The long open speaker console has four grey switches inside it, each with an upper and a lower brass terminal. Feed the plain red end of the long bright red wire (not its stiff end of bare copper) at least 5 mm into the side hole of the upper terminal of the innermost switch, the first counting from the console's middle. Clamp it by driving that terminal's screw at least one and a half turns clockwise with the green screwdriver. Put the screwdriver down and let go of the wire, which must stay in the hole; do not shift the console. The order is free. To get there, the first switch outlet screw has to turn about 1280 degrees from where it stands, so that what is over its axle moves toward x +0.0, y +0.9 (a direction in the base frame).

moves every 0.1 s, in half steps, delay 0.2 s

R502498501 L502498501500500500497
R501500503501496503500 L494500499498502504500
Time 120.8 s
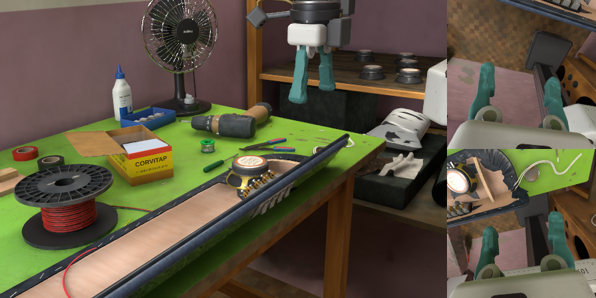C521 R555541504500600500562500579072e624451492 L530543412500600500562500579072e593445419

R500502504503490508487 L479506497495504506485
R500506511506476516500 L452516494490508513500
R497508516508460526488 L423526492484512521488
R495510522512448532500 L401534491481516527500
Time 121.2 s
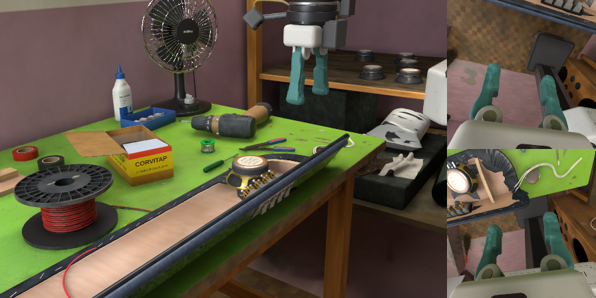C521 R555542505496600502556501583059e625451492 L526545411496600497564505577057e590445418

R492512523512442536489 L388538491480518530487
R492512523513442539500 L384538490479520532500
R492514523513440539489 L382538489478520534488
R494512524513440539500 L386536491478520534500
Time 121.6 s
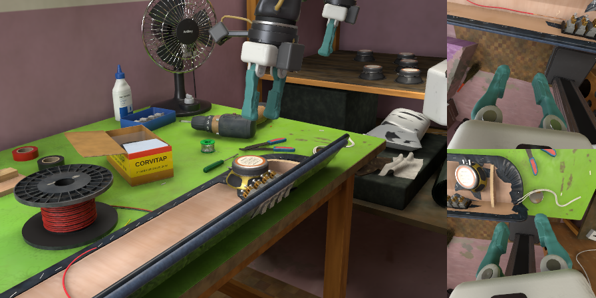C521 R553545509473596503523503597037e630449494 L505552409478597486569525568033e575449419

R495512522512442536500 L390536490478518534500
R495510522512446536490 L397536491479518532500
R495512520513448534500 L407540491480516530500
R496510518512450532493 L414544492481516529500
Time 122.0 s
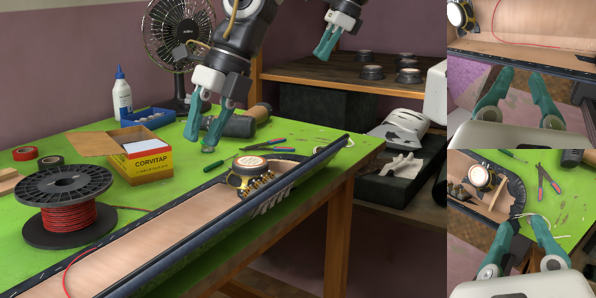C521 R551547513450587496486496599017e633449500 L484560408458588478569547554021e559457425

R495512515511446534500 L411550493480518530500
R490508513511442538500 L403554492477520531500
R483504510512440541500 L399556494476520535500
R479504504512440542500 L399558494476520535500
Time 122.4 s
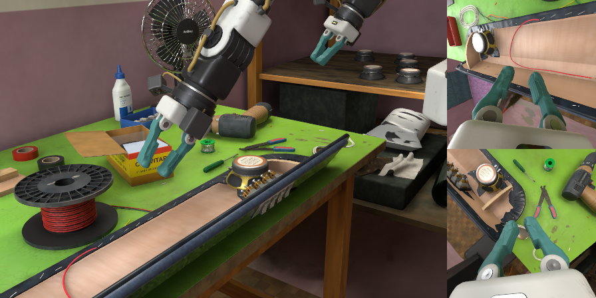C521 R550550516436575484456482588009e639456524 L467571406441576473565565540021e547475444

R479510497512438541500e518592596 L401558495477520536500
R480512495512440541500e502582569 L408556494479520532500
R480514495513438539500e493580556 L429546497484516526500
R480514495513440539500e492590553 L454532499488512517500
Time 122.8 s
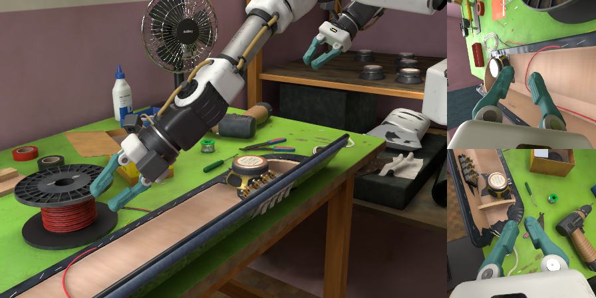C521 R546552517429560463433460563009e644472543 L448582405423558472553582522021e541509457

R482514496513438539500e489600550 L478514501493506510500
R483514499513440539500e487604543
R485514500514442537500e483602532
R486514498513448534500e479598521
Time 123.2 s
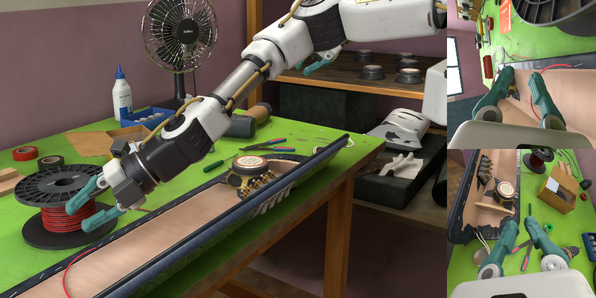C521 R542555516435546439428438530009e643490553 L441587405418550473548586515021e541522456

R490512498510458526500e480574511
R494508499507472518500
R498502499502486510500
hold
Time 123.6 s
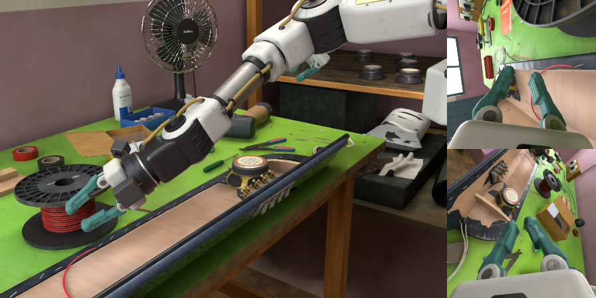C521 R539557516447540425435424505009e639504555 L441587405418550473548587515021e541522456

hold
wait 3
R503496499
L504496500
hold
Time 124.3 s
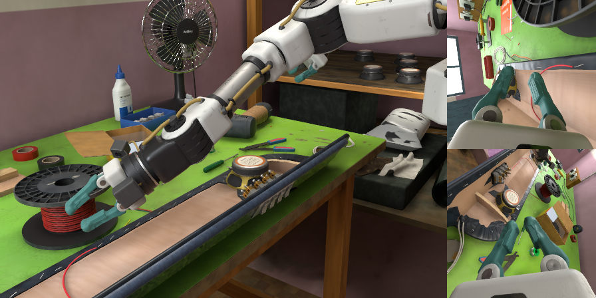C521 R539557516448539424437423503009e638505555 L441587405418550473548587515021e541522456

hold
R503498499
hold
L501500498
L498504499
L493514497
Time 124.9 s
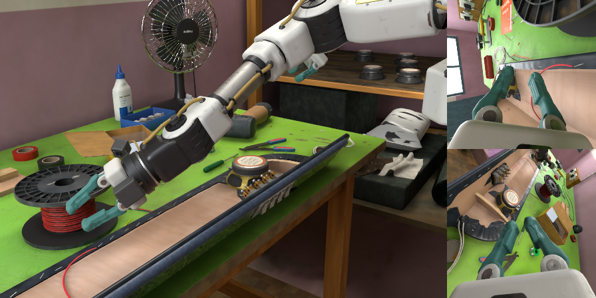C521 R539557516448539424437423504009e639505555 L442587405418550473548587515021e541522456

L486524496
R503498499 L480534495
L478536495
L481532494
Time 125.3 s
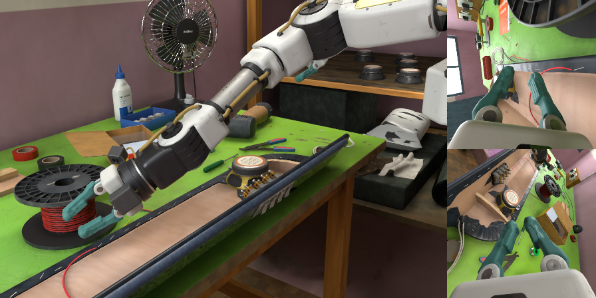C521 R539557516448539424437423504009e639505556 L439591404418550473548587515021e540526453

L488524497
L495512498502500501500
L500504500
hold
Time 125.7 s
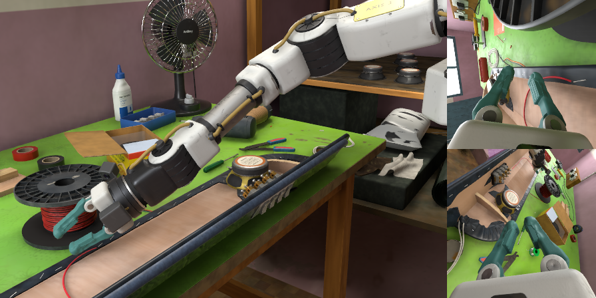C521 R539557516448539424437423503009e639505555 L436596403418550473547587516021e539531448

hold
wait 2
L503500499
L505504498
L506508496
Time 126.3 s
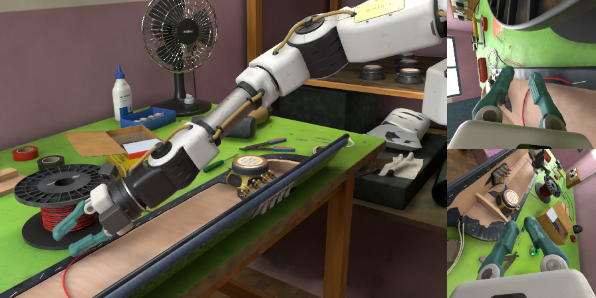C521 R539557516448539424437423504009e639505556 L436597403418550473547587516021e539531448

L506508496
L503506497
L503506497
L503506499
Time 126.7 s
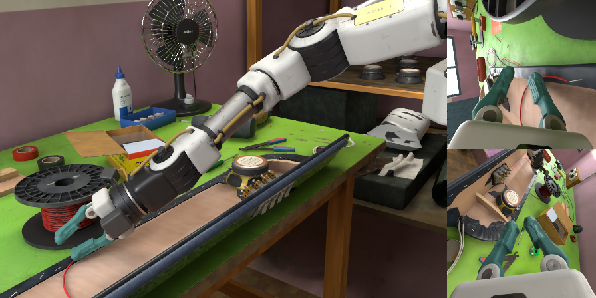C521 R539557516448539424437423504009e639505556 L436599403418550473547587516021e539533448

L503504499
L503498499
hold
hold
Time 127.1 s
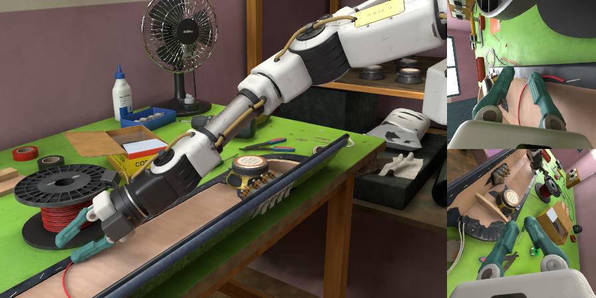C521 R539557516448539424437423504009e639505556 L436599403418550473547587516021e539534447

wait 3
L502496501
L510498511
L518500523500502500500
L528500536
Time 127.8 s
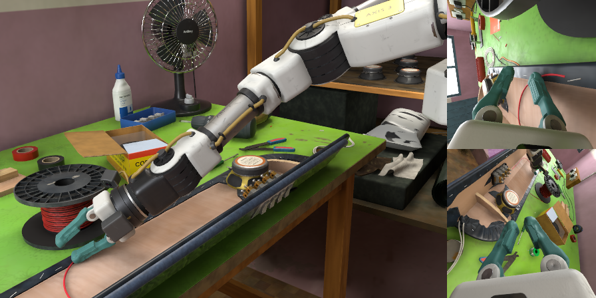C521 R539557516448539424437423504009e639505556 L437599403418550473547587516021e540533448

L531500544498502499500
L535500549498502499500
L535500549500504500500
L535500549
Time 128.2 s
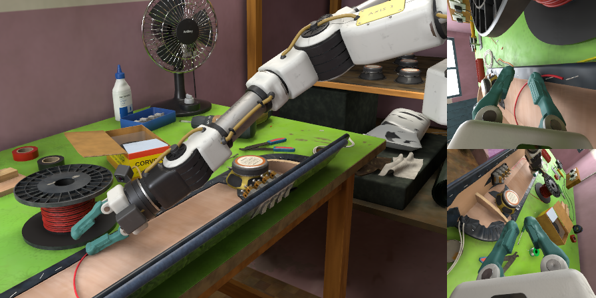C521 R539557516448539424437423504009e639505556 L443600412417550474548587514021e544533456

L535500549
L535502549500502500500
L535502549
L535502549500504500500
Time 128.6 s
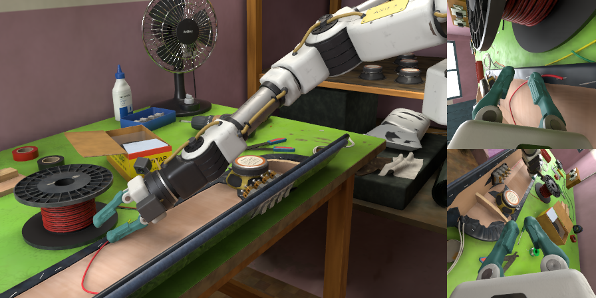C521 R539557516448539424437423504009e639505556 L448600419417550475548587514021e551533464

L535500549
L535502549
L534502550500502500500
L535502549
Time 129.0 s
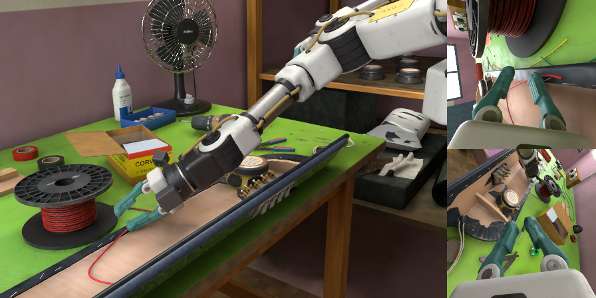C521 R539557516448539424437423504009e639505556 L455600428416550477548587513021e558533471

L535502549501504498500
L535502549501506498500
L534502546501508498500
L530502542500516500500
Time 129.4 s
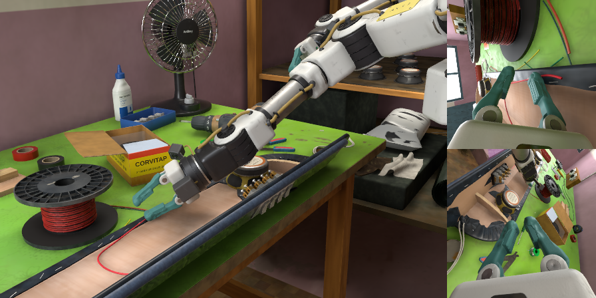C521 R539557516448539424437423504009e639505556 L461600437416550478548587512021e566533476

L528502536500524500500
L525502531500530500500
L525502531500530500500
L524502530501530498500
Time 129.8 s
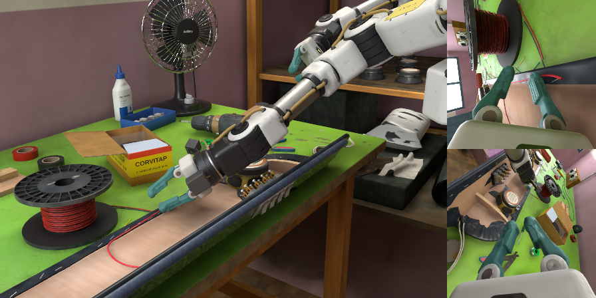C521 R539557516448539424437423504009e639505556 L466600444414550489549587505021e572534479

L525502533501532498500
L524502530501532498500
L523502528500532500500
L513502519500532500500
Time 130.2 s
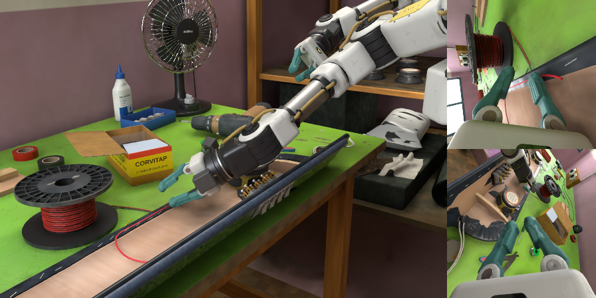C521 R539557516448539424437423504009e639505555 L470600450414550506550587496021e575535479

L505502509500532500500
L497502501501532498500
L495502498501532498500
L491502496500532500500
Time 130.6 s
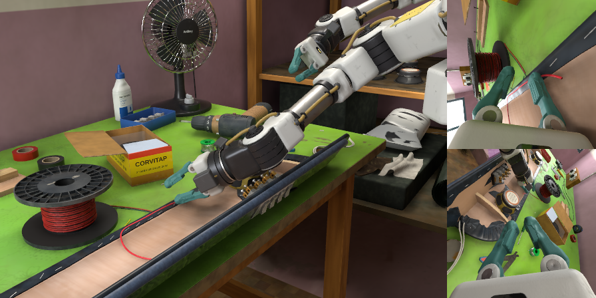C521 R539557516448539424437423504009e639505556 L472600452417550523548587486021e574538478

L490502493500532500500
L490502493500530500500
L491502491500530500500
L493502492500530500500e459512469
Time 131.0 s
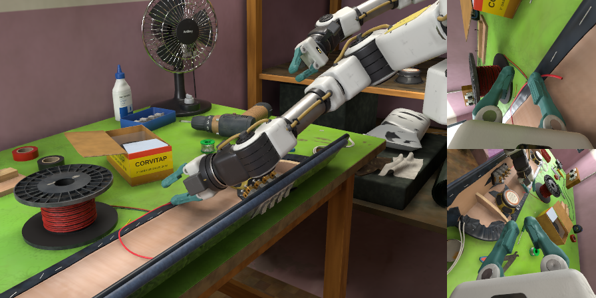C521 R539557516448539424437423504009e639505556 L470600452423550540544586477021e569543473

L493502492500532500500
L491502491500532500500e456506465
L493502492500530500500
L493502492500526500500e463502466
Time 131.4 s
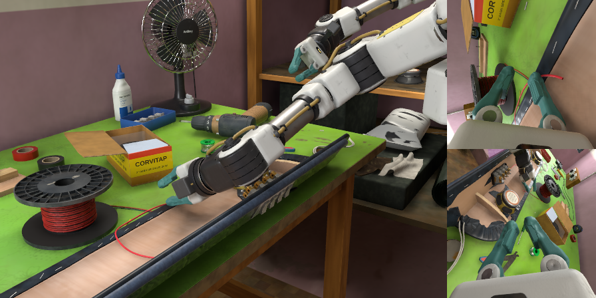C521 R539557516448539424437423504009e639505555 L469600451433550554539586468021e562545467

L494502493500524500500
hold
hold
hold
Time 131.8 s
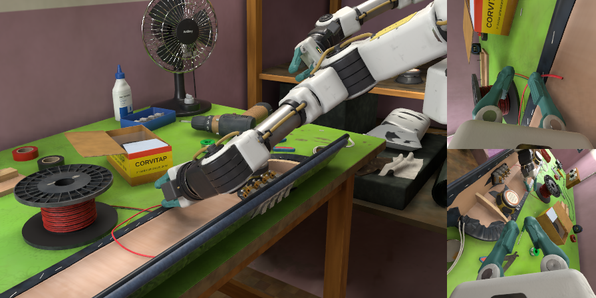C521 R539557516448539424437423504009e638505556 L468600451442550564534587463021e556545462

L501496498
L498490499
L496478500
L494466504
L496460505
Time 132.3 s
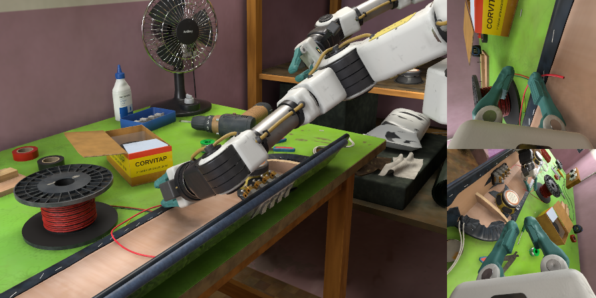C521 R539557516448539424437423504009e638505556 L467599451442550564534587463021e556544462

L495460506
L494468504
L497478503
L500490500500502500500
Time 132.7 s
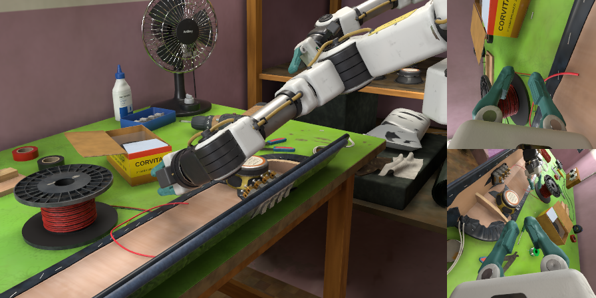C521 R539557516448539424437423504009e639505556 L466592452442550564534587463021e556541464

hold
L501498498
hold
hold
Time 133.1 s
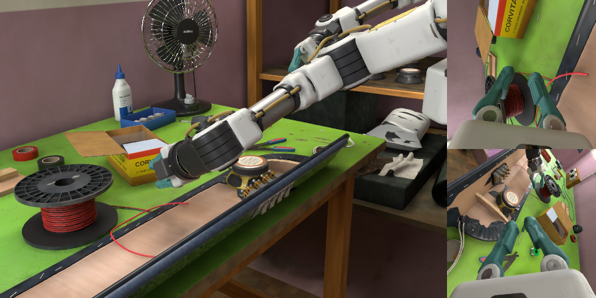C521 R539557516448539424437423504009e639505556 L465590452442550564534586463021e555541464

L505504498499498502500
L508512497
L513526495500496500500
L517536492500496500500
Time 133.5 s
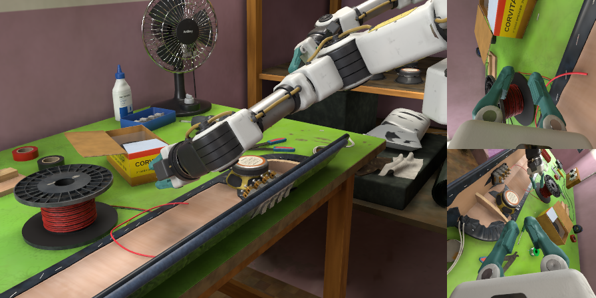C521 R539557516448539424437423504009e639505556 L466591452441550564533587463021e556541465

L515534491500494500500
L511524494
hold
hold
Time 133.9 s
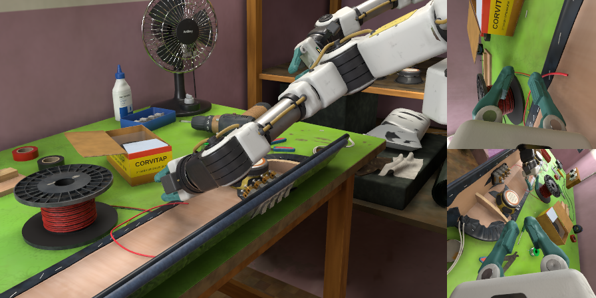C521 R539557516448539424437423504009e639505556 L468597451440550562535587464021e557543464

hold
L503500499
L503502499
L503504499
L501504498
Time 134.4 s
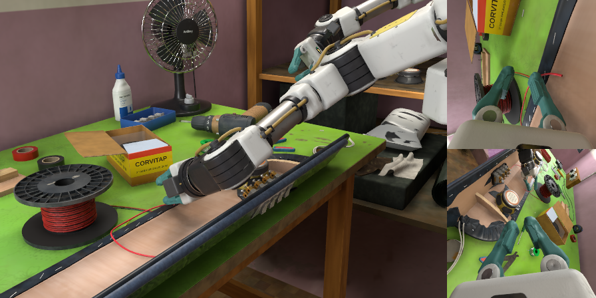C521 R539557516448539424437423504009e639505556 L469598451440550562535586464021e557544464

L501504498
L501504498
L501504498
L501506498e492492499
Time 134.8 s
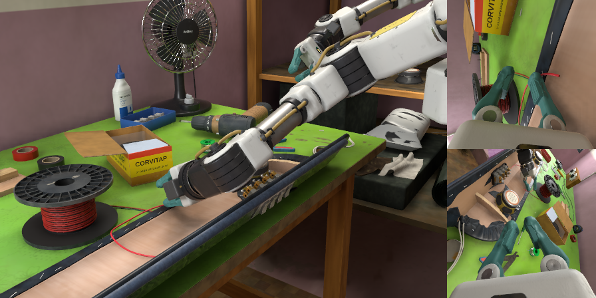C521 R539557516448539424437423504009e639505556 L468599450440550562535586464021e557544464

L501506498e490488498
L500496500e501504498
hold
hold
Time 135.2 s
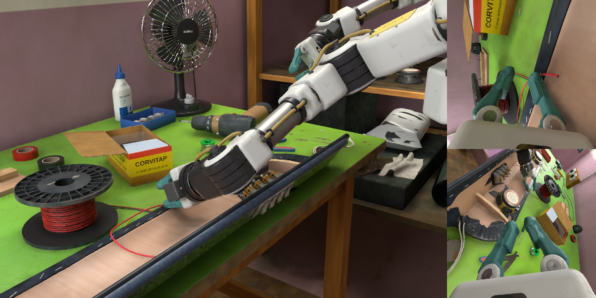C521 R539557516448539424437423504009e638505556 L469600450439550562535587464021e556543464

L503498499
hold
hold
L500500500502504501500
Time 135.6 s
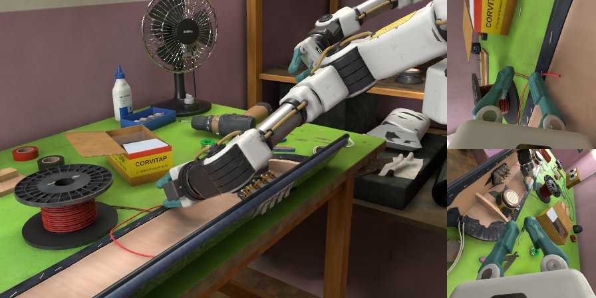C521 R539557516448539424437423504009e638505556 L469600450440550562535586464021e557544464

L496500498502510501500
L495500498502516501500
L495500498500518500500
L496500498500514500500
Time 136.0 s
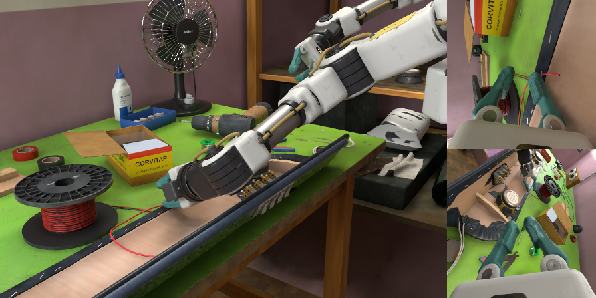C521 R539557516448539424437423504009e639505556 L468600451443549566532587463021e555545462

L499500497500508500500
hold
hold
L500494500
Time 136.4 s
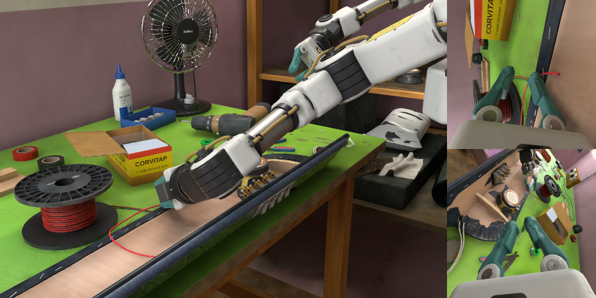C521 R539557516448539424437423504009e639505555 L467600450448549569530587461021e553546459

L498488499
L495476502
L494466504
L495460506
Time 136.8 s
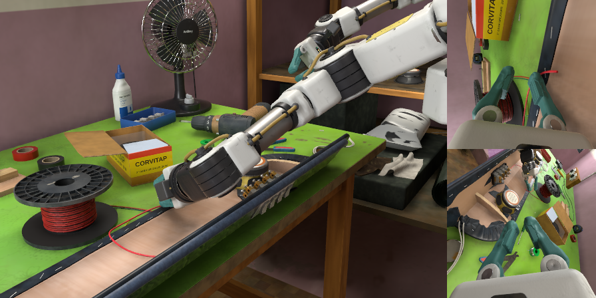C521 R539557516448539424437423504009e638505556 L467598450447549569530587461021e553545459

L495460506
L496468505
L497478501
L500488500
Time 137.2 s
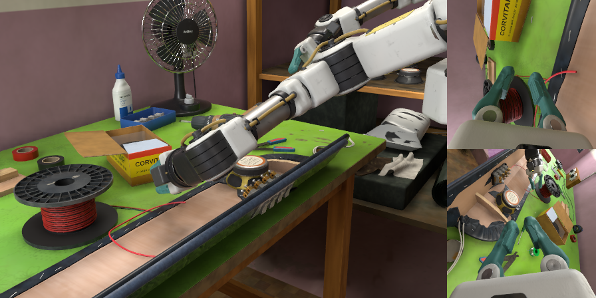C521 R539557516448539424437423504009e639505556 L465591452447550569530587461021e553542461

hold
hold
hold
L503498499502494496500
L503496497504484491497
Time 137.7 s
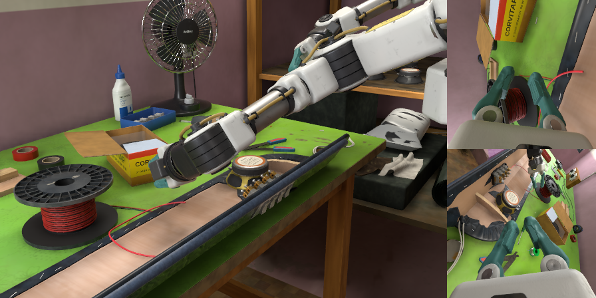C521 R539557516448539424437423504009e639505556 L465590452447549569530587461021e553541462

L506492496508470482500
L509490495511456474496
L511488494514446469500
L511488494513442466500e531458544
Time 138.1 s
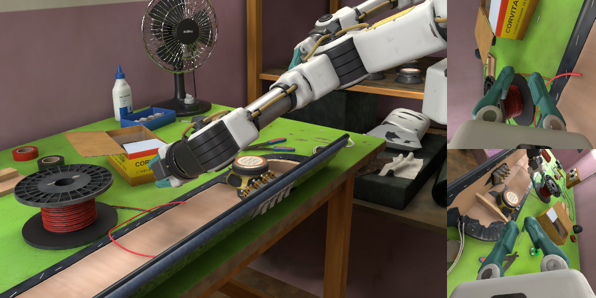C521 R539557516448539424437423504009e639505556 L466589451443551564541585468021e555538466

L512488492514442465500
L512490492514442465500
L511494494514440465500
L510498493514440465500
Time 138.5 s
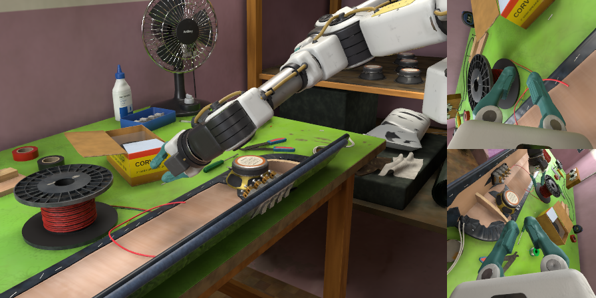C521 R539557516448539424437423504009e639505556 L468587450434560545566575496017e560528474

L509506495514440465497
L507512494516440465500e499444506
L506518496514440465500e492448499
Re498498499 L506518496514440465500e483450490
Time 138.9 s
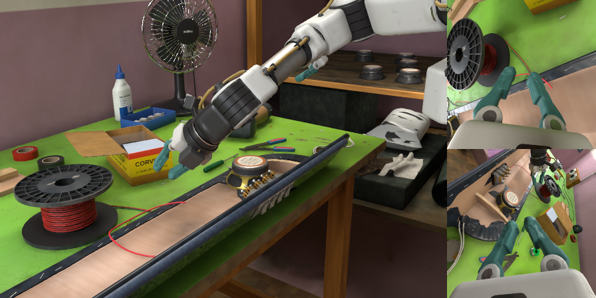C521 R539557516448539424437423504009e639505556 L470588449436572526576557531017e562517477

L508516497514440465500e477448483
L510518498516440463500e474462480
L508516497516440463500
L510516498516440463500
